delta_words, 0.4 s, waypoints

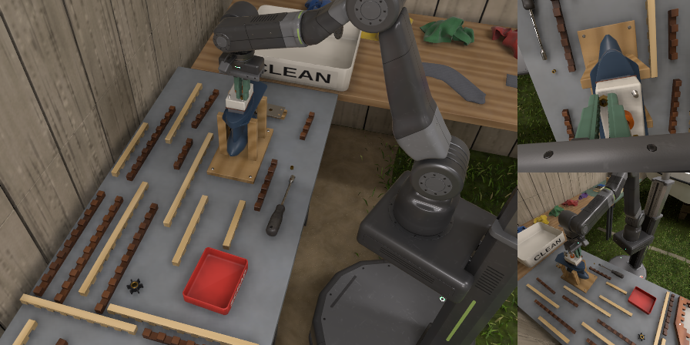R -42 849 1055, 0 100 0, -94 0 35, 9. Base. Camera 1115, 0 74 67, 100 0 0

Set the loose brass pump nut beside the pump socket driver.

R up 2 near 1 ccw 52 close 9 B500500500
